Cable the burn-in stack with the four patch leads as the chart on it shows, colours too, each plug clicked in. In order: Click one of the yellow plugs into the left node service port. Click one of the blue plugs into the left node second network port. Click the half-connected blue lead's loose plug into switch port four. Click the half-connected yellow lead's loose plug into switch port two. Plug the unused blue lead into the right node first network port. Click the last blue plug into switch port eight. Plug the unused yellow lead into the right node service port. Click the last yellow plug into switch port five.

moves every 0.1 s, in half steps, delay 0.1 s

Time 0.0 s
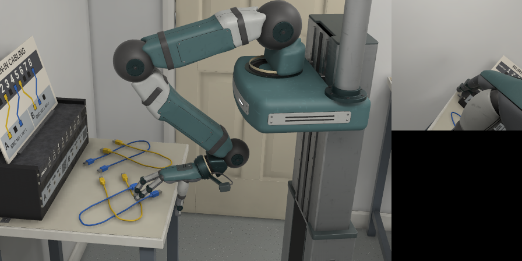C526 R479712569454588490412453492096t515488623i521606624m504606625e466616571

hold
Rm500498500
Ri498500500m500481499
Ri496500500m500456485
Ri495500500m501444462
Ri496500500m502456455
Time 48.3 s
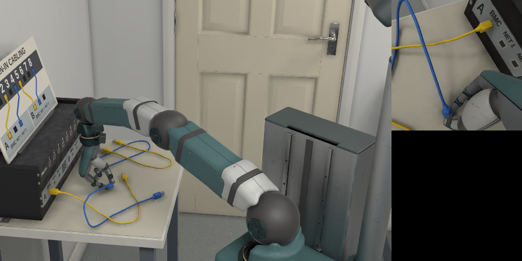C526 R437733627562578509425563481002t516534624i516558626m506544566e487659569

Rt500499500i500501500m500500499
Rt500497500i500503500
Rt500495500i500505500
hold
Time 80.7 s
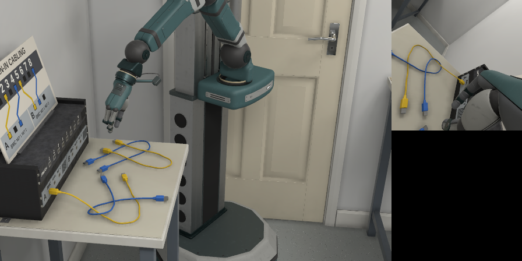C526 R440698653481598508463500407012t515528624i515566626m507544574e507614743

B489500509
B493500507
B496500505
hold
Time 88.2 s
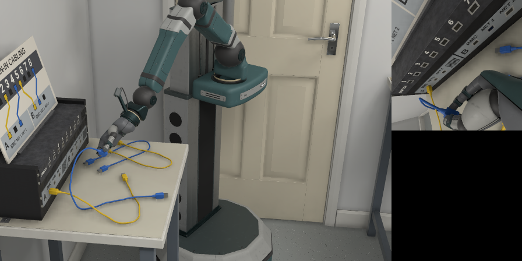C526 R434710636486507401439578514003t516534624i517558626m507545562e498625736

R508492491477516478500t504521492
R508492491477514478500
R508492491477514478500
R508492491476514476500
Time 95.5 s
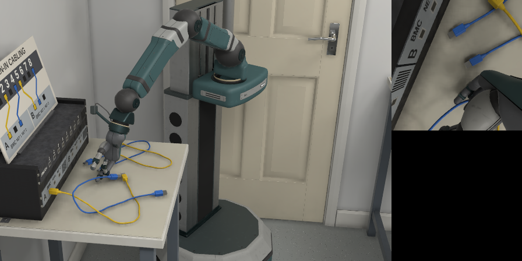C526 R428727633459541419509591541029t515517624i515576625m506544574e493638727

hold
R500502500503500497500
R500498500
hold
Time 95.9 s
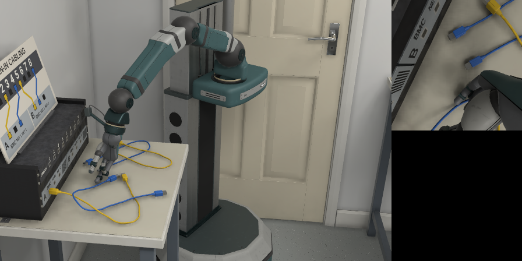C526 R427729633462552423515585550029t515517624i515576625m506544574e492643725

hold
R483500508500504500500
R470498517500506500500
R471484515500504500500
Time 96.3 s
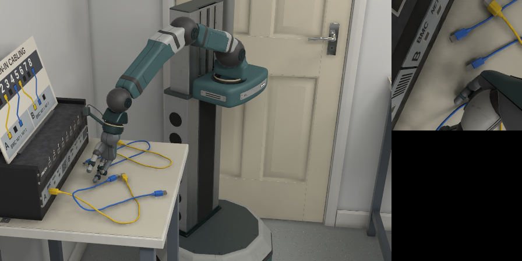C526 R424728634461552424516585550029t515517624i515576625m506544574e491644725

R482468512500504500500
R491460508
R497462505
R500474503
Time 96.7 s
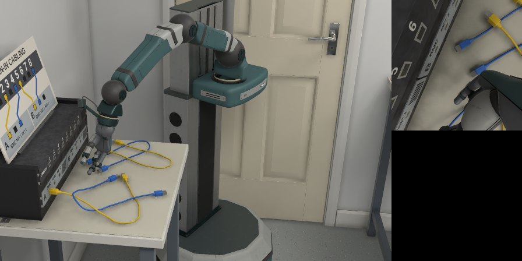C526 R421723636459552425517585550029t515517624i515576625m506544574e490642727

hold
hold
hold
R500460503501490504500
R501426507503478510500
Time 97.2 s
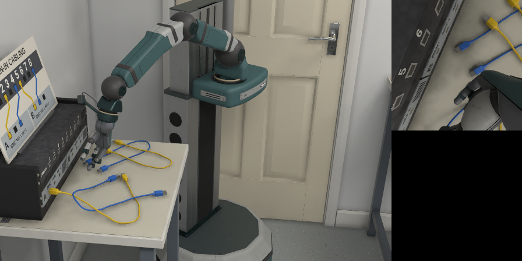C526 R421720636459552425517585550029t515517624i515576625m506544574e490640728

R503438513508462517500
R504476517512448521500i500501500
R503492516512442524500
R504490517511442527500
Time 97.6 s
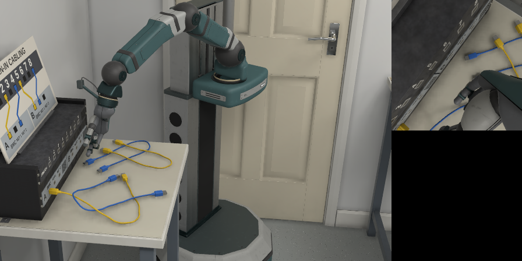C526 R422709639475552419493583555029t515517624i515576625m506544574e492633732

R504490517513444526500
R504490515514444527500
R503490513514442527500
R506488513516444526500
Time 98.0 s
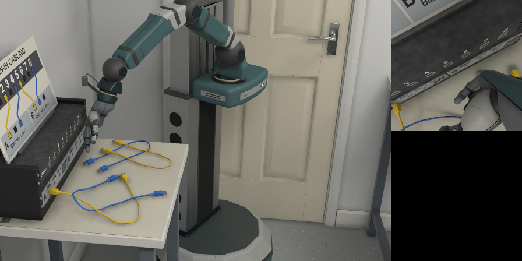C526 R424707642500558418454573551029t515517624i515577625m506544574e493628736

R506490513516444526500
R506488511515444529500
R507490512517444527500
R509488511517444527500
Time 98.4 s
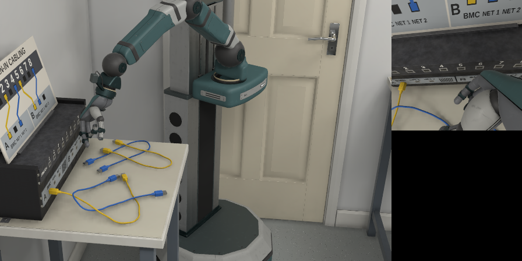C526 R426705645520569430422554531029t515516624i515577625m506544574e493625739

R509488508517446527500
R509490508517446527500
R509490508518446529500
R510488510517446530500
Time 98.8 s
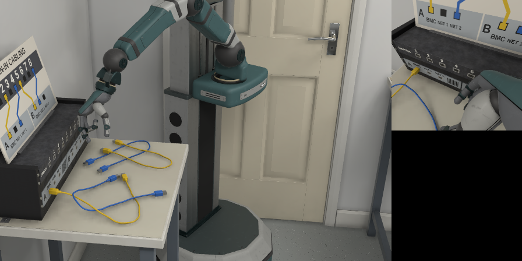C526 R428703648529582450406534500029t515516624i515577625m506544574e494623741

R512488508517446530500
R513490507518446529500
R513492507519446531500
R516492507519446531500
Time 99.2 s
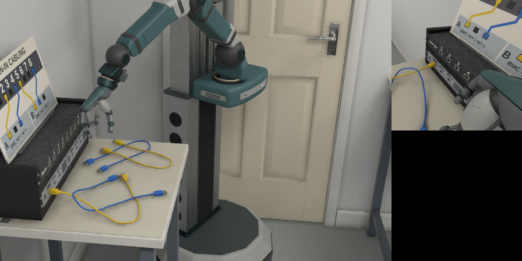C526 R429701651526592470406516469029t515516624i515577625m506544574e496620743

R518490509519448531500
R518490509519448531500
R518492509519448531500
R516494510521448532500
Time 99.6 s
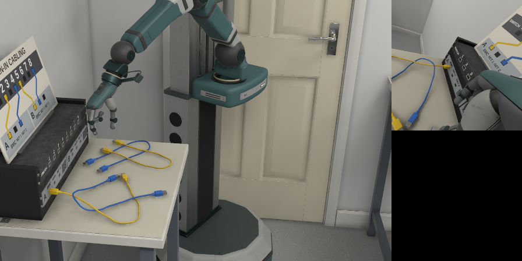C526 R432699654508599494427502431029t515516624i515577625m506544574e499617745

R516492510519448533500
R516494510518452529500
R512496506512470518500
hold
